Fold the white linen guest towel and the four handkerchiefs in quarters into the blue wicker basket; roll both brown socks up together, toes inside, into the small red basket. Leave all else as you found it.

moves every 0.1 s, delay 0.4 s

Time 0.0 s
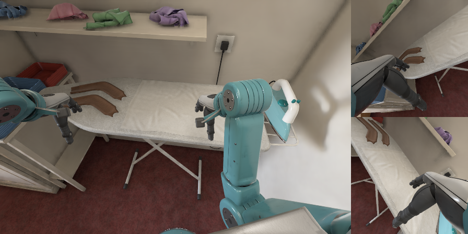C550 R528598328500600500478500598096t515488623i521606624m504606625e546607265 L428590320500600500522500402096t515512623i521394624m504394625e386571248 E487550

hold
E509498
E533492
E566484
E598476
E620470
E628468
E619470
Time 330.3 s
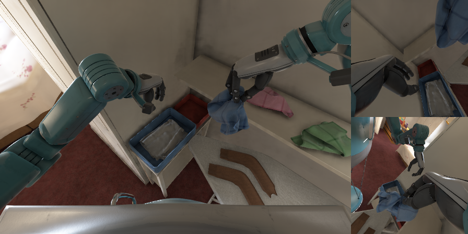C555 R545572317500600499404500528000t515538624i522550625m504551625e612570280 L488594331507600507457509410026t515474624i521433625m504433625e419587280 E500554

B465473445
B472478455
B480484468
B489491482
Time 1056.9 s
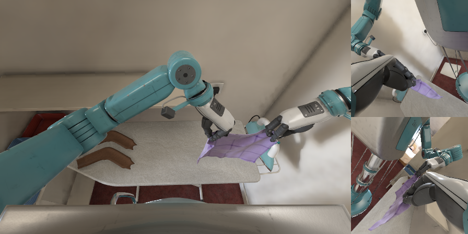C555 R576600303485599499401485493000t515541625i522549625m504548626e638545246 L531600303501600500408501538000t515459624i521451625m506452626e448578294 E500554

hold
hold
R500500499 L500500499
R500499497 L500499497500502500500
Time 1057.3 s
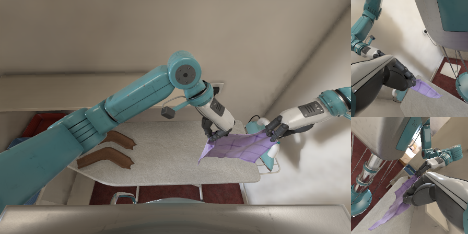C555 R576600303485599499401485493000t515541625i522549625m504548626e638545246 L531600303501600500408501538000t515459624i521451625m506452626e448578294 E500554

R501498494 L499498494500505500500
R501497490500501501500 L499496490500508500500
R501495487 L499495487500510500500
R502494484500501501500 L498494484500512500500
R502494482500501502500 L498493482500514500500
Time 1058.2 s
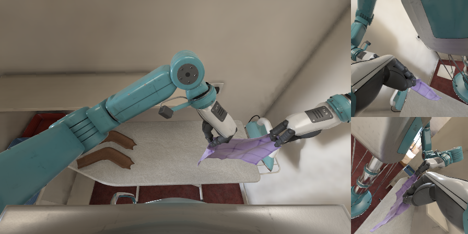C555 R577598297484599500401484494000t515541625i522549625m504548626e639538241 L530598297501600500415501552000t515459624i521451625m506452626e449577295 E500554

R500496489 L498496490500508500500e500491506
R501497492 L499497493500506500500
L500498496
hold
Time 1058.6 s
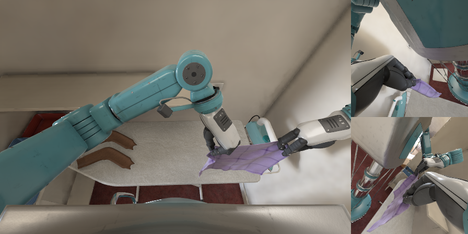C555 R578595289482598500402482497000t515541625i522549625m504548626e640529234 L530595290500600500427500569000t515459624i521451625m506452626e451575296 E500554

hold
hold
hold
hold
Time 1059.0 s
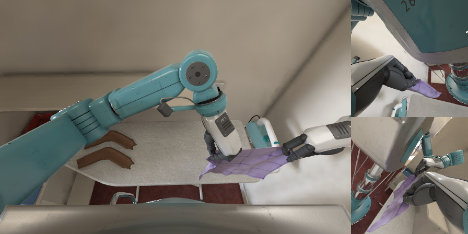C555 R578594286480598500402480497000t515541625i522549625m504548626e639525231 L529593286500600501434500575000t515459624i521451625m506452626e452573298 E500554

hold
hold
hold
hold
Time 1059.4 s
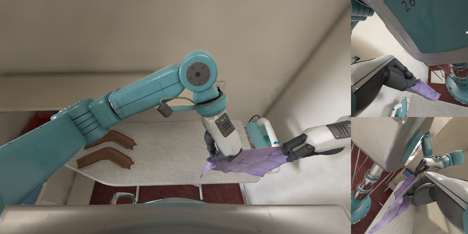C555 R578594286480598500402480497000t515541625i522549625m504548626e639525231 L529593286500600500434500575000t515459624i521451625m506452626e452573298 E500554

hold
hold
hold
Re501505497
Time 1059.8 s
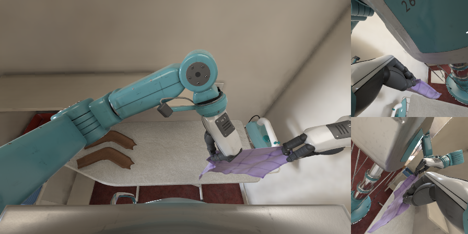C555 R578594286480598500402480497000t515541625i522549625m504548626e639525231 L529593286500600500434500575000t515459624i521451625m506452626e452573298 E500554

Re501509497
Re501510497
Re501509497
Re501510497
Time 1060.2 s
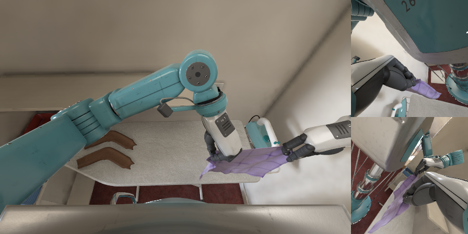C555 R578594286480598500402480497000t515541625i522549625m504548626e639525231 L529593286500600500434500575000t515459624i521451625m506452626e452573298 E500554

hold
Re501507496
Re501509497
hold
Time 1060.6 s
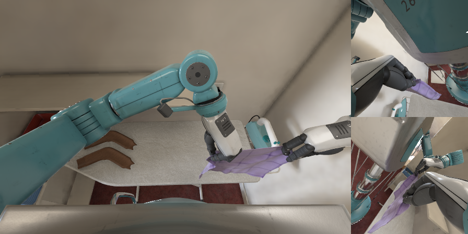C555 R578594286480598500402480497000t515541625i522549625m504548626e640529230 L529593286500600500434500575000t515459624i521451625m506452626e451573298 E500554

Re500508496 L500500500
Re500510496 Le500500499
hold
Re500509498 Le500500499
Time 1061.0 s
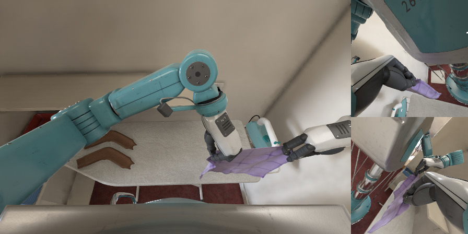C555 R578593286480598500402480497000t515541625i522549625m504548626e640531229 L529593286500600500434500575000t515459624i521451625m506452626e452572298 E500554

hold
Re499509497 Le499500500
R500500499e499511496
Re499511496
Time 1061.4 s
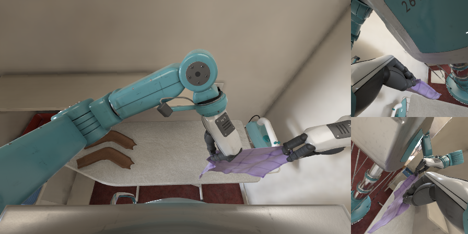C555 R578593286480598500402480497000t515541625i522549625m504548626e640535228 L529593286500600500434500575000t515459624i521451625m506452626e452573297 E500554

Re499510497
Re499511497
Re498513499
Re498515497
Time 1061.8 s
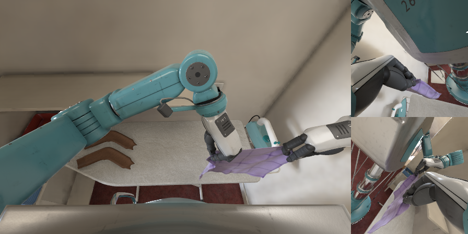C555 R578594286480598500402480497000t515541625i522549625m504548626e640539227 L529593286500600500434500575000t515459624i521451625m506452626e452573297 E500554

Re497517498
Re496519498
Re495521498
Re495519499
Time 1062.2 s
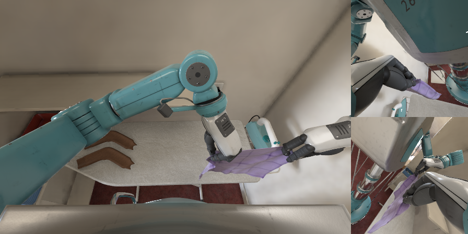C555 R578594286480598500402480497000t515541625i522549625m504548626e639545226 L529594286500600500434500575000t515459624i521451625m506452626e452573297 E500554

hold
hold
hold
hold
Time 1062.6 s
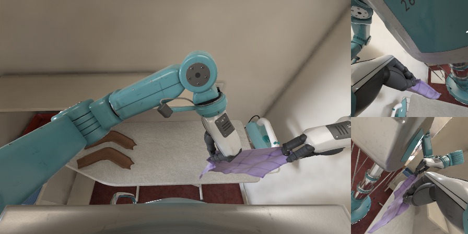C555 R578594286480598500402480497000t515541625i522549625m504548626e637553225 L529594286500600500434500575000t515459624i522451625m506452626e452573297 E500554

R500501500 L500501500
R500504500e503492501 L500504500e500504501
R500509500e506488502 L500510500e500510501
R500514500e505495502 L500514500e500515501
R500519501e503503502 L500518500e500519501
R500523501e502508502 L500522500e500522500
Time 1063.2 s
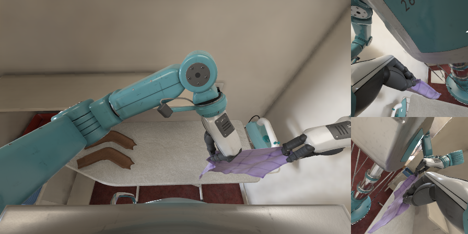C555 R578594286480598500402480497000t515541625i522549625m504548626e637555225 L529594286500600500434500575000t515459624i522451625m506452626e452573297 E500554

R500526500e502509502 L500527500e499524499
R500525500e501510502 L500526500e499523499
R500522500e501513501 L500522500e500521500
R500520500e501514501 L500520500e500520501
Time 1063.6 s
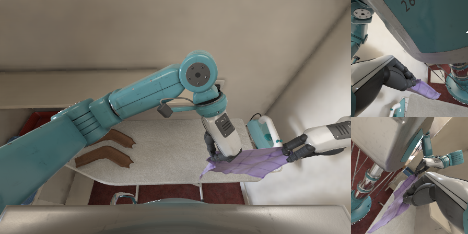C555 R578594286480598500402480497000t515541625i522549625m504548626e639547225 L529594286500600500434500575000t515459624i522451625m506452626e452573297 E500554

R500520500e500516501 L500520500e500521501
R500521500e500517501 L500521500e500521501
R500520500e500517501 L500520500e500521501
R500521500e500516501 L500520501e500521501
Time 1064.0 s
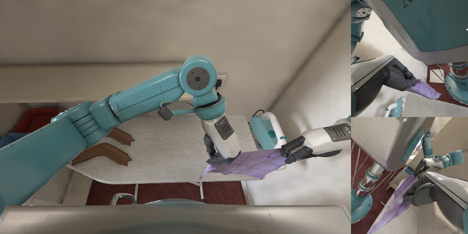C555 R578596285480598500402480497000t515541625i522549625m504548626e639543226 L529595286500600500434500575000t515459624i522451625m506452626e451575297 E500554

R500520500e500517501 L500519501e500520501
R500519500e500516500 L500519500e500520501
R500520500e500516501 L500520500e500520501
R500520500e500516501 L500520500e500520502
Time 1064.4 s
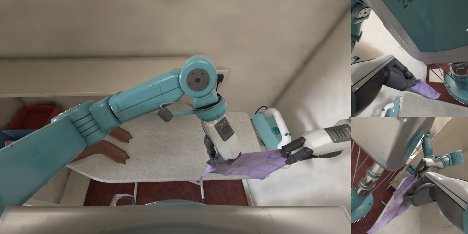C555 R578595285480598500402480497000t515541625i522549625m504548626e639540226 L529595285500600500434500575000t515459624i522451625m506452626e451574297 E500554

R500519500e500517501 L500520500e500521502
R500520500e500518500 L500520500e500522502
R500522500e500518501 L500521500e500522502
R500521500e500517501 L500520500e500522502
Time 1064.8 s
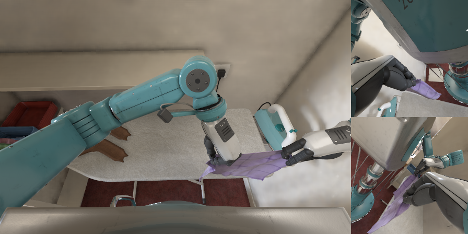C555 R578596284480598500402480497000t515541625i522549625m504548626e640539226 L529596285500600500434500575000t515459624i522451625m506452626e451574296 E500554

R500520500e500517501 L500520500e500521502
R500520500e500516501 L500520500e500521502
R500519500e500516501 L500520500e500521502
R500519500e500515501 L500520500e500521503
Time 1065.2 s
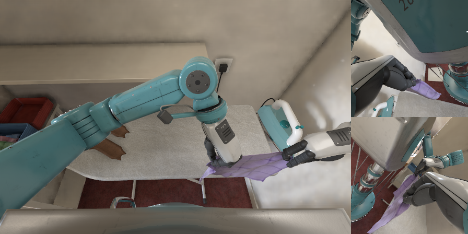C555 R578596283480598500402480497000t515541625i522549625m504548626e640537225 L529595283500600500434500575000t515459624i522451625m506452626e451575296 E500554

R500517500e500515500 L500517500e501520504
R500514499e499514499 L500513499e501517505
R501508500 L500508499e501510503
R500503500
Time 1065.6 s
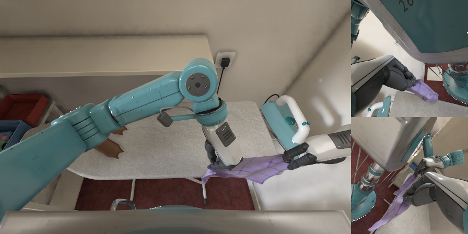C555 R578595281480598500402480497000t515541625i522549625m504548626e639536224 L529595282500600500434500575000t515459624i522451625m506452626e451575295 E500554

hold
hold
hold
hold
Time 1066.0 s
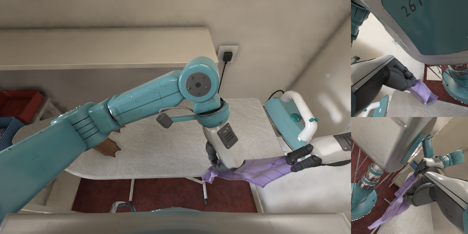C555 R578594279480598500402480497000t515541625i522549625m504548626e639533222 L529593280500600500434500575000t515459624i522451625m506452626e452574295 E500554

hold
hold
R500503503500501500500 L500502504
R500505507 L500505508
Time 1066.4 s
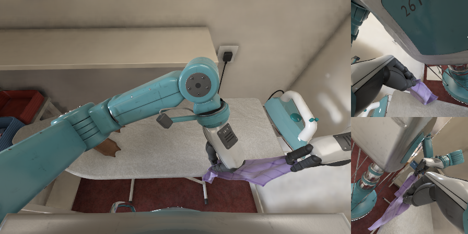C555 R578594280480598500402480497000t515541625i522549625m504548626e639533222 L529593280500600500434500575000t515459624i522451625m506452626e452574295 E500554

R501508513 L500508513501499500500
R501511517501501500500 L500511516501498500500
R500513519502502500500 L500513520501498500500
R500514521 L500515522502498500500
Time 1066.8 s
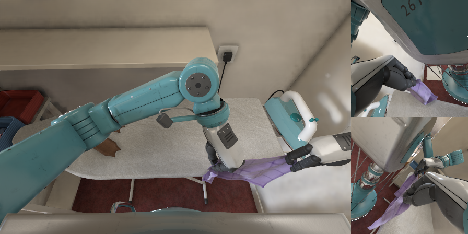C555 R578594280480598500402480497000t515541625i522549625m504548626e639533223 L529594281500600500434500575000t515459624i522451625m506452626e452574295 E500554

R500515522501502500500 L500516522502497500500
R500516523502502500500 L501516522502497500500
R500517522502501500500 L501516522502496500500
R500517522503501500500 L501517522502495499500
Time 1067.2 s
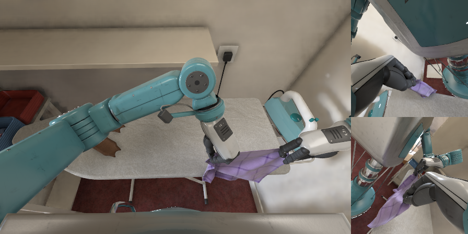C555 R578598287480598501402480499000t515541625i522549625m504548626e640535229 L529598288500600501432499573000t515459624i522451625m506452626e451575295 E500554

R500518521503501500500 L500518521503495499500
R500518520503500500500 L500519521503494500500
R500518520503500500500 L500519521503494500500
R500518521503500500500 L501518520503494499500
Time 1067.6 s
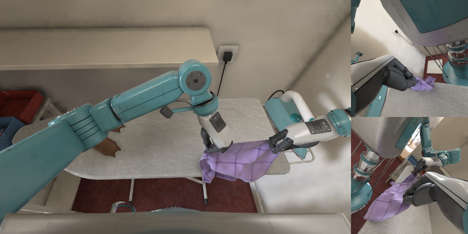C555 R578605297480598504402480500000t515541625i522549625m504548626e639538239 L530605297500600504429497570000t515459624i522451625m506452626e450575295 E500554

R500518521503500500500 L501517521503494499500
R500515522503501500500 L500516521503494499500
R500512521504501500500 L501512520504492499500
R500509519504500499500 L501509518504491499500
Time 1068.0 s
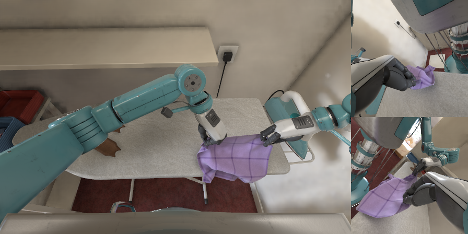C555 R578613306480598508402480500000t515541625i522549625m504548626e638542247 L530613307500600508423495564000t515459624i522451625m506452626e450576294 E500554

R499506514503500499500 L501506515504492499500
R500504510502500500500 L500504511503495499500
R500502505
L500500501500499500500
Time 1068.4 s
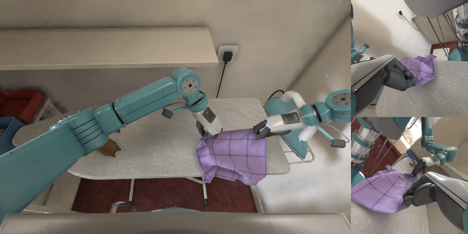C555 R578620316480597512402480499000t515541625i522549625m504548626e635546255 L530620316500599512417494555000t515459624i522451625m506452626e450577293 E500554

L500500500500499500500
hold
hold
hold
